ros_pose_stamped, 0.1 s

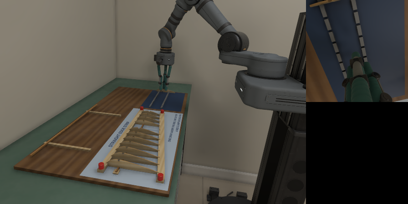R 502 -273 874, 0 1 -100, -87 -50 0, 19. Base. Camera 331 941 1224, 18 -92 -34, -98 -20 4
pose: {position: {x: 0.5025, y: -0.2729, z: 0.8744}, orientation: {x: -0.866, y: 0.500, z: 0.002, w: 0.002}}
gripper: {position: 0.0187}
base: {forward: 0.0000, left: 0.0000, turn_left: 0.000}

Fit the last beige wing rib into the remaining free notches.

pose: {position: {x: 0.5040, y: -0.3258, z: 0.8744}, orientation: {x: -0.866, y: 0.500, z: -0.001, w: 0.001}}
